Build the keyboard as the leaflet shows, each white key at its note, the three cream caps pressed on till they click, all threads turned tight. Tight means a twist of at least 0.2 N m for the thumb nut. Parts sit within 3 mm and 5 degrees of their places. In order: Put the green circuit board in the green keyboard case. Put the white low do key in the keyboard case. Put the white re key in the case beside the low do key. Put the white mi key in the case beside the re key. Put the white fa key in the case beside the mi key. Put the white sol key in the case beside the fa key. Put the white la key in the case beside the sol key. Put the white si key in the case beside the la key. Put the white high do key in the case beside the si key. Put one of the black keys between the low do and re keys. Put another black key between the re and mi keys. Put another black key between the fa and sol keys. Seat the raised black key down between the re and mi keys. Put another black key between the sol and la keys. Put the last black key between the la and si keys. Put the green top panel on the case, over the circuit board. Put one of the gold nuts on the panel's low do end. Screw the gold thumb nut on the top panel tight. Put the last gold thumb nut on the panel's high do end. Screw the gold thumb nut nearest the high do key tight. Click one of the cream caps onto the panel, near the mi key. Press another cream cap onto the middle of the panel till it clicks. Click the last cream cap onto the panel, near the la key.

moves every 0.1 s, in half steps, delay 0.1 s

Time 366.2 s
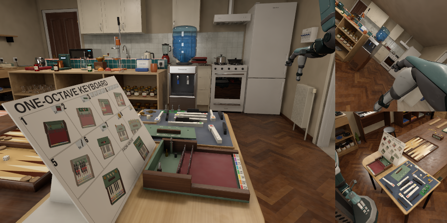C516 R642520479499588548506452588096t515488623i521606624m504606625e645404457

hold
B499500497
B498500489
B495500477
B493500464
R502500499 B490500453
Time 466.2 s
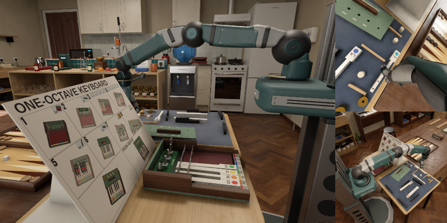C516 R455571497518580558476560424000t554562607i520547621m506540564e528483460

R500532500t500498501
R500538500t500498501
R502536501t500498501
R502524501t500498501
R502514499
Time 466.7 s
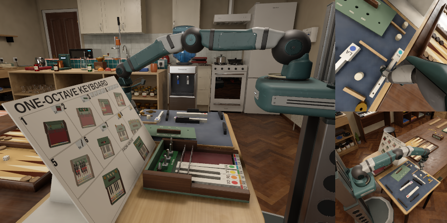C516 R455579497518580558476560424000t554559608i520547621m506540564e527488460

R502506499
R502502499
R502500499
hold
hold
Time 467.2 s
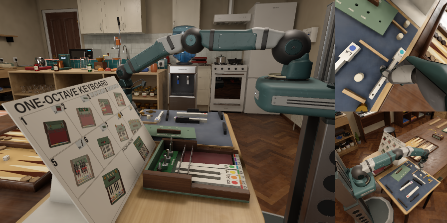C516 R456580497518580558476560424000t554559609i520547621m506540564e527489460

Rt495502501
hold
hold
Rt496500501
Rt496500501
Rt496500501
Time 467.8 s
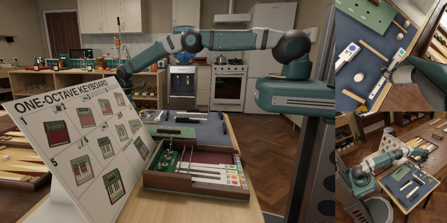C516 R456580497518580558476560424000t548560610i520547621m506540564e527489460

Rt496499502i500499500
Rt496498502i500498500
Rt496497502
Rt496498502i500499500
Rt496498502i500501500
Rt498499501i501502501
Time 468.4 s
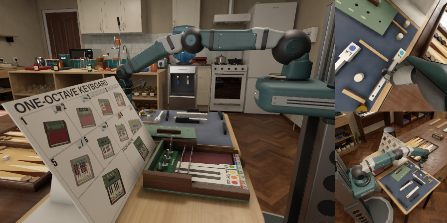C516 R456580497518580558476560424000t545558612i520546621m506540564e527489460

hold
R500496500
R500492500
R500480500
R502466499
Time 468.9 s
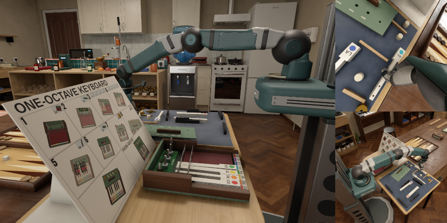C516 R456579497518580558476560424000t546558612i521547622m506540564e527488460

R505452494500498500500
R508444485500496500500
R519444465499490498500
R534450444499484498500
R547464424500478500500
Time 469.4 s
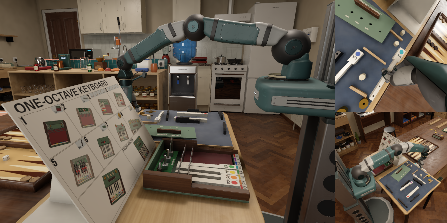C516 R458568494515580558479560423000t546558612i521547622m506540564e529474458

R556476411500472500500
R560488404499470498500
R561496401499468498500
R561500401499468498500
R561500401499468498500
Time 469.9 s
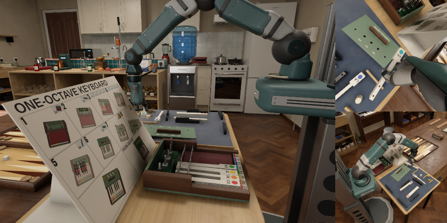C516 R471562471500580560499560420000t546558612i521547622m506540564e537450446

R561500401499468498500
R559500402499468498500
R557500402499466498500
R556500407499466498500
R554500414500466500500
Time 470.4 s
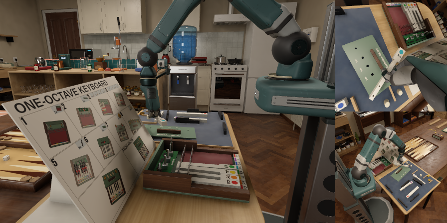C516 R486562445483580558522560423000t546558612i521547622m506540564e545438433

R551500419500466500500
R550500421500466500500
R548500422499466498500
R549500423499464498500
R549500423500464500500
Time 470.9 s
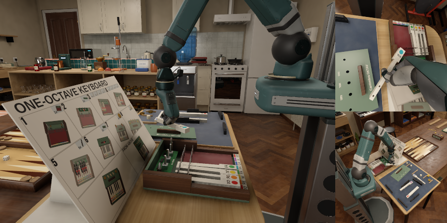C516 R499562423466580550545560434000t546558612i521547622m506540564e552431422

R551500423500464500500
R548500422500464500500
R548500422499464498500
R548500422499466498500
R548500422500466500500
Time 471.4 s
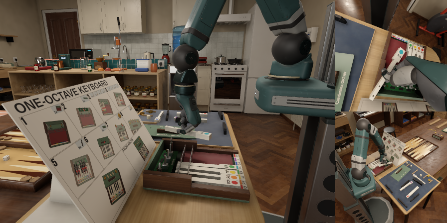C516 R511562402452580536564560452000t546558612i521547622m506540564e559428411

R547500424500466500500
R541504434500468500500
R534510444500472500500
R522518462500480500500
R513524480500488500500
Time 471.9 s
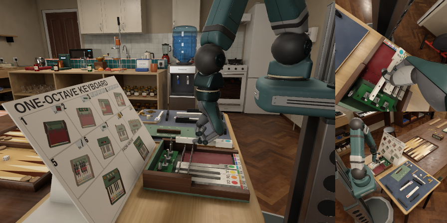C516 R522563383444580521575560472000t546558612i521547622m506540564e565427402

R506522492
R501516498
hold
hold
hold
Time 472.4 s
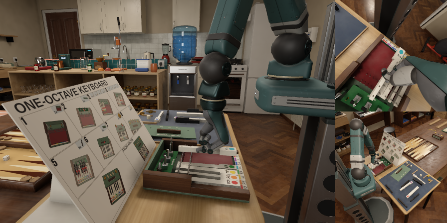C516 R524568380443580518576560476000t546558612i521547622m506540564e563430398

R501500502
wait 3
R501504498
R503510497500502500500
R501514498
R502516499
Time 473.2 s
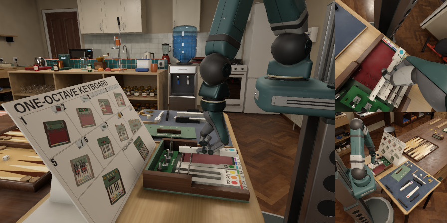C516 R524569380443580518576560476000t546558612i521547622m506540564e563431398

R501516502500498500500
R502514501500496500500
R501514502500496500500
R501516502500496500500
R500512500500500500500
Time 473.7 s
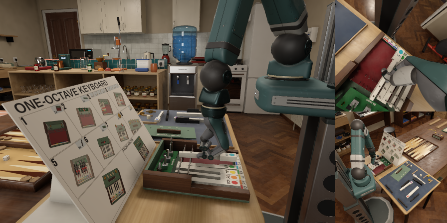C516 R524573380442580517576560477000t546558612i521547622m506540564e561433396

R500508500500504500500
R499504498500508500500
R499502498500508500500
R499500498
R499498498500502500500
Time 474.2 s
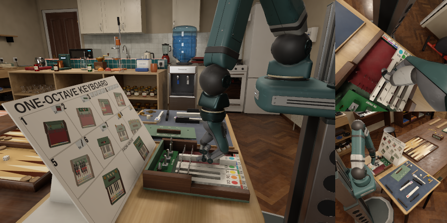C516 R524575380443580519576560474000t546558612i521547621m506540564e559435395

hold
R500500500
Rt503493503
hold
Rt503493503
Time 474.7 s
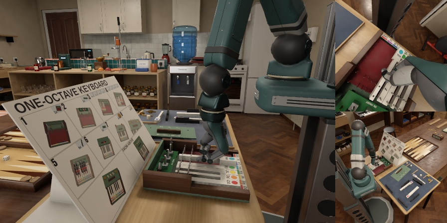C516 R524575380443580520575560474000t546557612i521547622m506540564e559435395

Rt502493503
Rt501493503
Rt501494503
Rt501496502
Rt500497501
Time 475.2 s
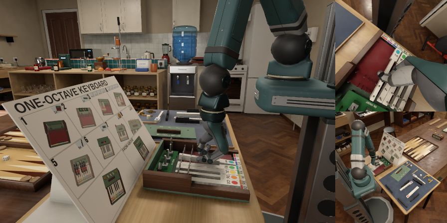C516 R524575380443580520575560474000t550545618i521548622m506540564e559435395

Rt500497501
Rt501495501
Rt501495502
hold
Rt501498501
Rt507500498
R500498500
R499494498t507500497
R499484496t506501497
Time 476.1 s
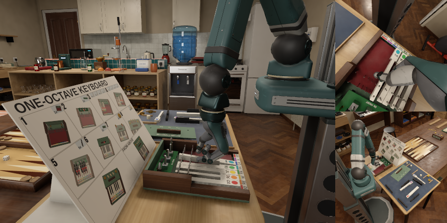C516 R524575380443580520575560474000t556538619i521548622m506540564e559435395

R499476496t506501497
R499476498t506501497
R500482500t506501497
R500490500t506501497
R498496501t505501497
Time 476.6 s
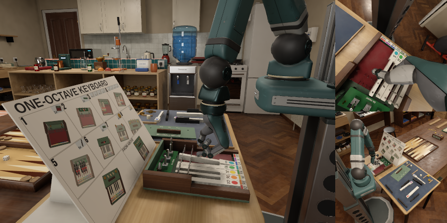C516 R524570379443580520575560474000t566539614i521548622m506540564e562432396

Rt504501498
Rt503501498
Rt497499502
Rt502500498
Rt502500499
Rt502500499
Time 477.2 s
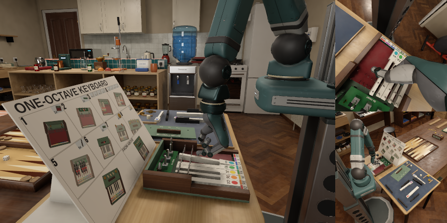C516 R524569379443580520575560474000t570540612i521548622m506540564e562431397

Rt502501499
hold
hold
Rt501500499
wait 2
R500502506
R498504515
R497510520
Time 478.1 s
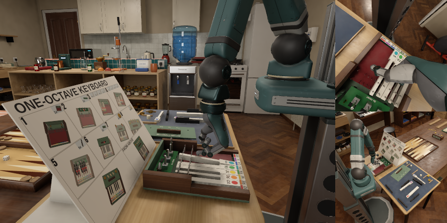C516 R523570379443580520575560474000t574540609i521548622m506540564e562431397

R497516520
R499518513
R500518506
R501512504
R501508502
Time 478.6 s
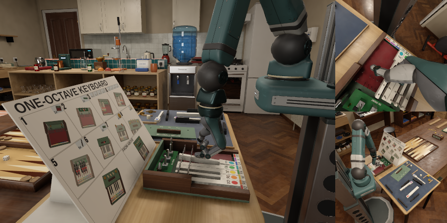C516 R523573383443580520575560474000t574540609i521548622m506540564e559433397

R500506500
R499506498
R501496502
R503484510
R503476512
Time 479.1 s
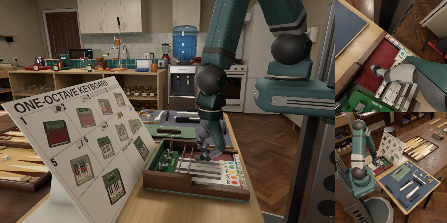C516 R523575383443580520575560474000t574540609i521548622m506540564e558434397

R501478510
R500486506
hold
hold
hold
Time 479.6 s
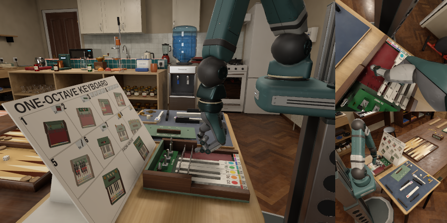C516 R523570385443580520575560474000t574540609i521548622m506540564e561431400

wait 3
R501496504500504500500
R501490510500510500500
R500488529500528500500
R499488548500546500500
R499492567500566500500
R499496577500578500500
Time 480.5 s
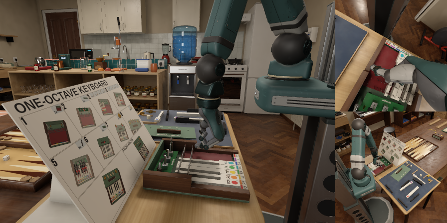C516 R524568391448580530569560460000t574540609i521548622m506540564e561429403

R500500581500584500500
R500498579500584500500
R501498575500582500500
R500500571500582500500
R499500567500584500500
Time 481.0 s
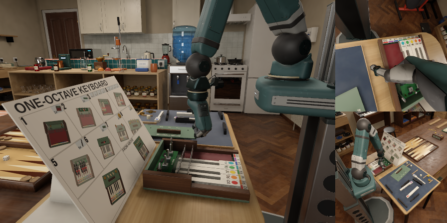C516 R525568412481580557525560424000t574540609i521548622m506540564e558428414

R496500566500584500500
R495498564500582500500
R495500562500582500500
R492500559500582500500
R488500558500584500500
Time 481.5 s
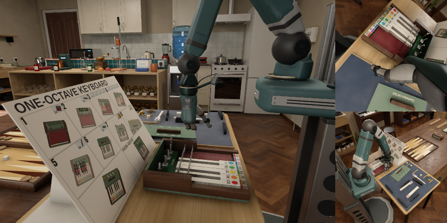C516 R526568429526580555466560428000t574540609i521548622m506540564e555428426

R484498559500584500500
R483498557500584500500
R479500556500582500500
R477500557500582500500
R473500558500582500500
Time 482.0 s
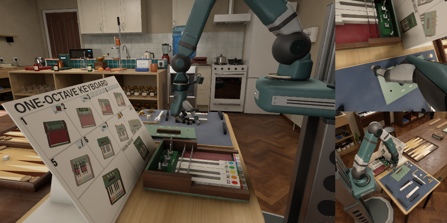C516 R523568443556580522426561471000t574540609i521548622m506540564e554430438

R472500560501582502500
R468500561501582502500
R466498562501584502500
R464500564500584500500
R463500567500582500500
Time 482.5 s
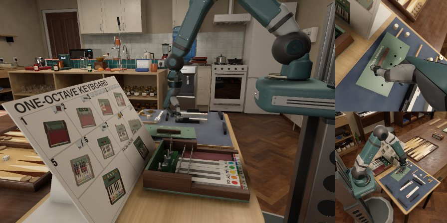C516 R515568457556580477426560530000t574540609i521548622m506540564e552433449

R462500571500582500500
R461500574501582502500
R460500576501584502500
R460498578500582500500
R461500582500582500500
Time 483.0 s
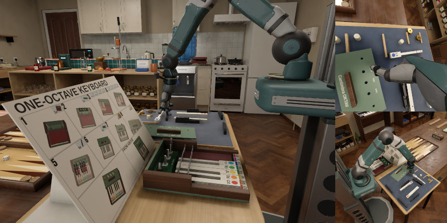C516 R504567475525580445467560572000t574540609i521548622m506540564e551438459

R465502581501580502500
R472508568501568502500
R478512552500552500500
R486514531500528500500
R496512514501512502500
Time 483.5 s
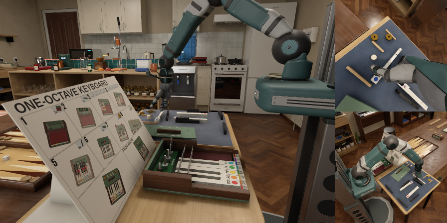C516 R494569493488580441517560578000t574540609i521548622m506540564e550445467

R501506502
hold
hold
hold
R500500500t484518500
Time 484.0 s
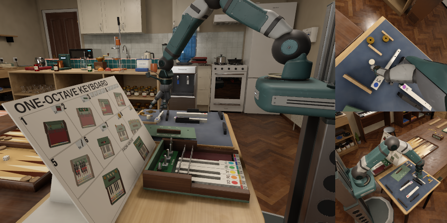C516 R493570495484580442521560577000t574540609i521548622m506540564e549446468

hold
Rt487515498
Rt494509496
hold
Rt497504498
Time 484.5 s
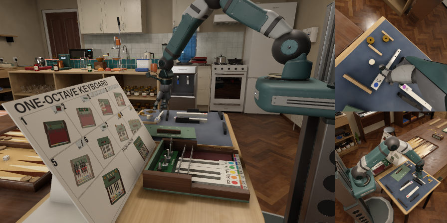C516 R493570495484580442521560577000t557560607i521548622m506540564e549446468

hold
hold
Rt499500500
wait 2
R500510500t500498501
R500520500
R500532500
R501538502
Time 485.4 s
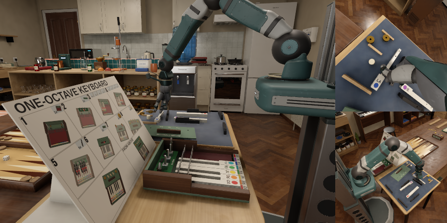C516 R493572495484580442521560577000t555561607i521548622m506540564e548448469

R501534502500500500500
R498524501
R498516499i500502500
R498512499i500503501
R498508499t500499500
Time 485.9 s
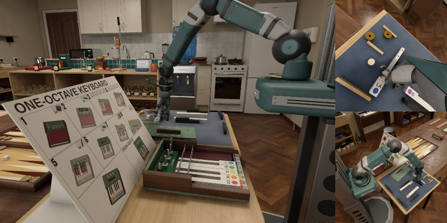C516 R493579495484580442520560577000t555560607i520541618m506540564e546452471

Ri501506504
hold
hold
Rt495503500i500504502
hold
hold
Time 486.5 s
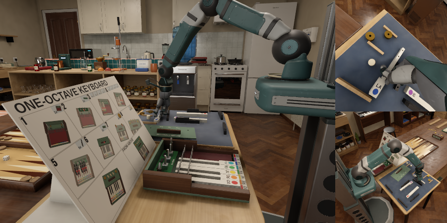C516 R493580495484580442520560577000t552561607i520539617m506540564e546453471

Rt496501501
Rt496501501
Rt496500501i500503502
Rt496500501
Rt496499502
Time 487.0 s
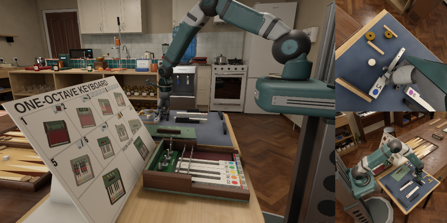C516 R492580495484580442520560577000t546562609i520539616m506540564e546453471

Rt496498502
Rt496498502
Rt497498502
Rt499498502
Rt500498501
R501498498
R501492498
R500478500t500501499
R499464498t500502499
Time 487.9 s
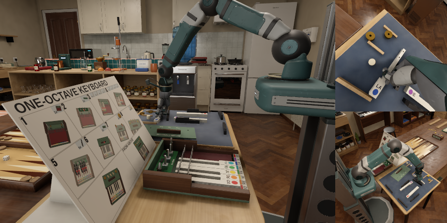C516 R493579495484580442520560577000t544560611i520541618m506540564e546452470

R504452491500496500500t499502499
R510452478500492500500t499502499
R509468481t499501500
Rt499501500
hold
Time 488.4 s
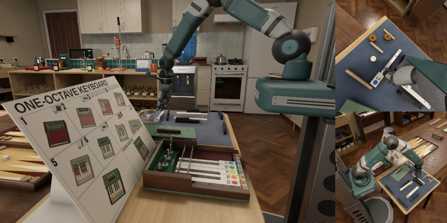C516 R494569492486580442518560578000t543562609i520542618m506540564e550445467

Rt497502500
R502498501t492504499
R503498503
R504502505t495502499
R504506507
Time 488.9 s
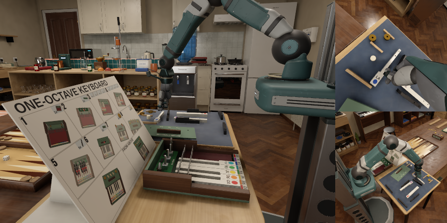C516 R494569492486580441518560578000t536565609i520542618m506540564e550444467

R504508505
R501508504
hold
R500502500
hold
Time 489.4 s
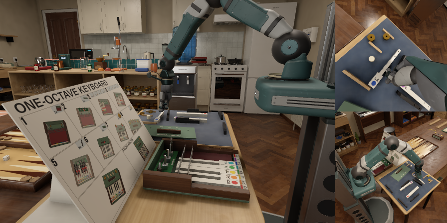C516 R495570493486580441518560578000t536565609i520542619m506540564e550445468

hold
Rt495503499
Rt499486509
Rt498476513
hold
Rt500485507
Rt500493503
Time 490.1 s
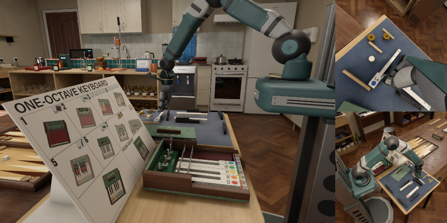C516 R495571493486580441518560578000t534545620i520542618m506540564e550445468

Rt501496502
Rt503497501
Rt504496501
Rt505497500
Rt506498500
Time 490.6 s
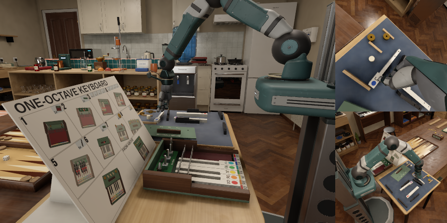C516 R495571493486580441518560578000t538538623i520542618m506540564e550445468

Rt506499499
Rt498500500
Rt506500498
Rt507500498
hold
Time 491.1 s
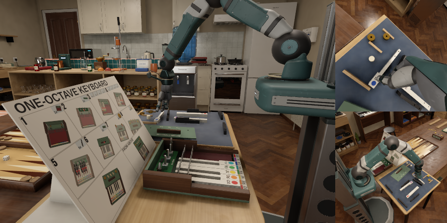C516 R495571493486580441518560578000t545537622i520542618m506540564e550445468

Rt506500499
Rt506500498
Rt506501498
Rt506501498
Rt506501498
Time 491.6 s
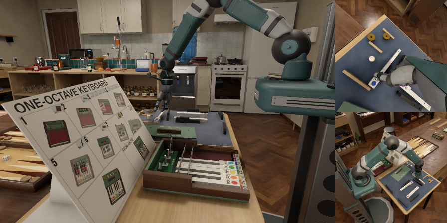C516 R495571493486580441518560578000t556537619i520542618m506540564e550445468

Rt506501497
Rt506501497
Rt505501497
Rt504500498
Rt492516496i501505503
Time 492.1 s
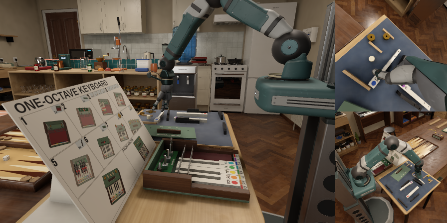C516 R495571493486580441518560578000t565539615i520542618m506540564e550445468

Rt493521493
Rt494518493
Rt496511494
hold
hold
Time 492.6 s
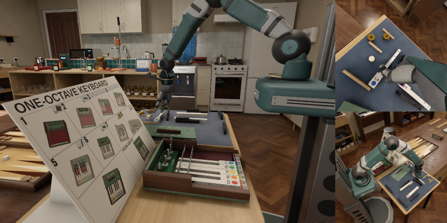C516 R495571493486580441518560578000t557560607i521547621m506540564e550445468

Rt499501500
hold
Rt499500500
Rt499500500
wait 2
R497508503500504500500t500499501
R494518508500508500500
R492530509500510500500
R494536508500508500500t500499501
R495534506
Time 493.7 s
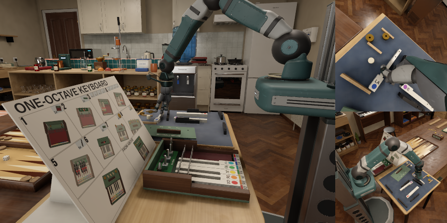C516 R494574494484580442521560577000t554561607i521547621m506540564e548448469

R497528503500502500500t500499501
R498518501t500499501
R498508501t500498501
R498502501
hold
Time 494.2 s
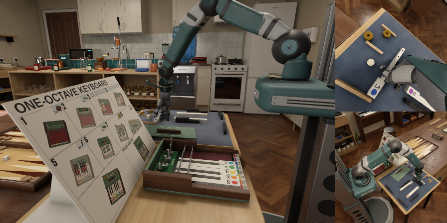C516 R493580495483580442523560576000t554559609i521547621m506540564e546453471

hold
Rt495502501
hold
Rt495502501
Rt496501501
Rt496500501
